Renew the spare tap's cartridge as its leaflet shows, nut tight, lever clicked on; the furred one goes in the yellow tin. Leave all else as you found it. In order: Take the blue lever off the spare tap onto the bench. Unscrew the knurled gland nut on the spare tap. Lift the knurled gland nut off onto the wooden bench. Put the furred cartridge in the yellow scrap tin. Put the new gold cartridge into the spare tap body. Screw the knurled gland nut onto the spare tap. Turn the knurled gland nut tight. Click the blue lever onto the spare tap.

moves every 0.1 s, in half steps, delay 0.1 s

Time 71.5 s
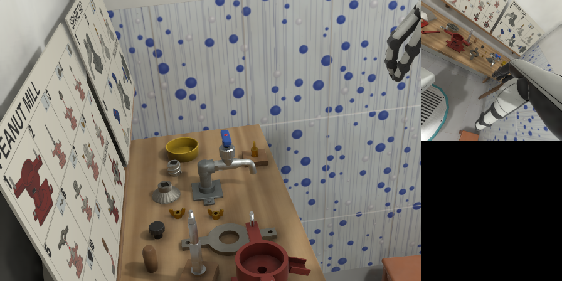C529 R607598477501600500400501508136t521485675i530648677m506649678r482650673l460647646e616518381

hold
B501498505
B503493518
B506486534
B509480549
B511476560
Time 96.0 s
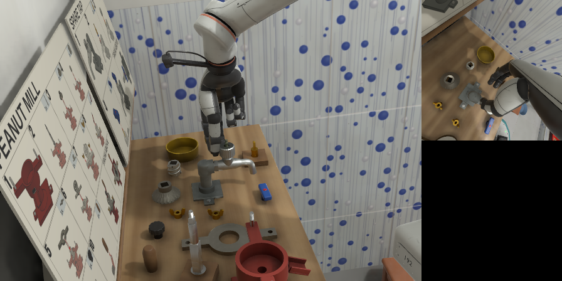C529 R495644495505593463489537592062t535526677i534609678m509610678r486558593l470555585e576527432

R546498524t492490501
R528498543t490500500
R500496549t490508499
R474496544t494516499
R456498523t502518500
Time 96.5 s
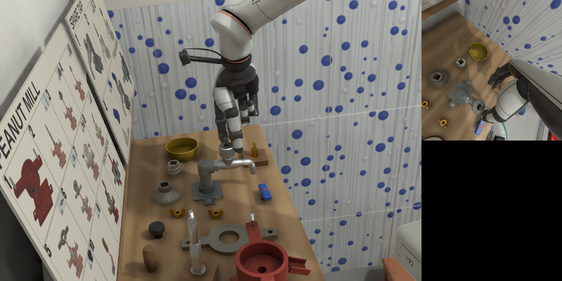C529 R501644503505593463487537592078t513510676i534609678m509610678r486558593l470555585e578527434

R450498495t509515500
R460500467t514508501
R478502448t517502502
R507502446t513492502
R532506454t506483503
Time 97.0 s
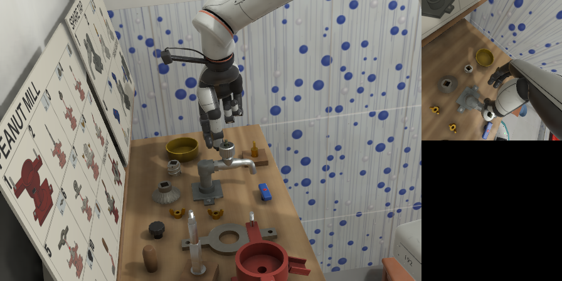C529 R492643499505593463488537592048t530540674i534609678m509610678r486558593l470555585e574529434

R550506478t497480502
R554502505t492483502
R540498533t492493500
R516498548t490504500
R486496548t491512499
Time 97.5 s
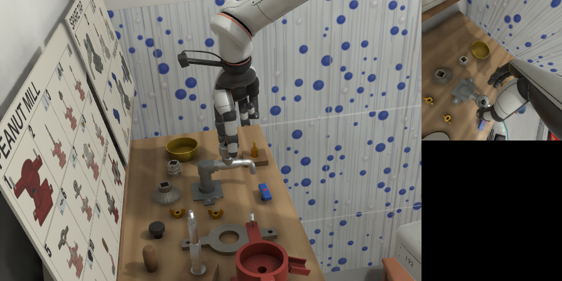C529 R501644499505593463488537592082t526506677i534609678m509610678r486558593l470555585e578526432

R464496535t496519500
R451496510t505519500
R453498482t512513501
R468500458t515505501
R495502446t510496501
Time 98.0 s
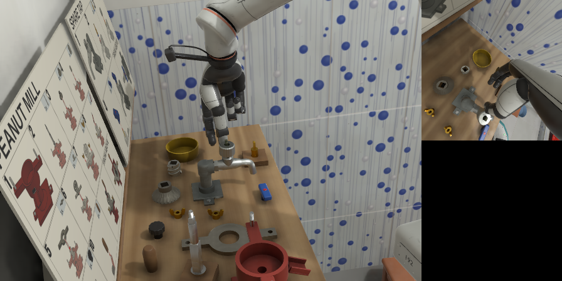C529 R493643503505593463487538592053t519535675i534609678m509610678r486558593l470555585e573530437

R523502452t504489502
R541502464t497489501
R539500471t492491501
R524498474t490497500
R508498481t494499500
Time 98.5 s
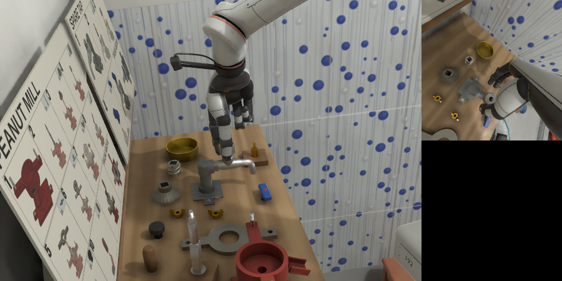C529 R498643493505593463488537592066t524522677i534609678m509610678r486558593l470555585e578526430

Rt498501500
hold
R502498500
Rt500501500
hold
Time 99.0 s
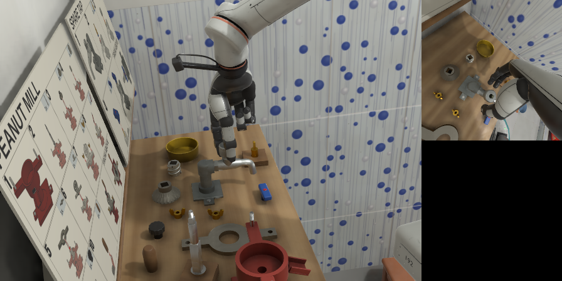C529 R499643491505593463488537592066t521523677i534609678m509610678r486558593l470555585e579525429

R501496496504500501500t500506500i500494500m500496501
R499492494512500501500
R500488490522500503500t500505500i500494500m500495500
R503488486528500504500t500505500i500496500m500494500
R503488486530500504500t500504499i500497499m500497499
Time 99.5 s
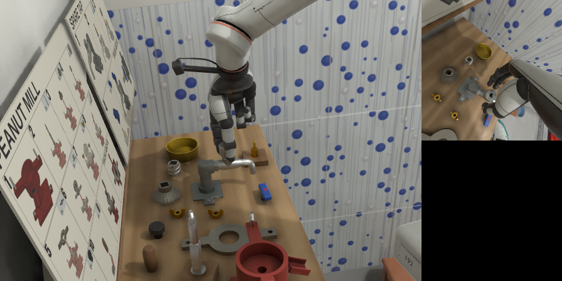C529 R498642491503596474488526596054t521529677i534602678m509605678r486558593l470555585e581524426

R501488486530500502500t501516497i499491498m500492498r500500497l501501497
R499488487528500502500t500503499i500498499m500498499r500499500l501500500
R498490489524500503500t501509499i500496500m500494499r500500498l500500498
R499494494516500501500t500493501i501505501m500502501r500500502l500500502
R501496496i500504501
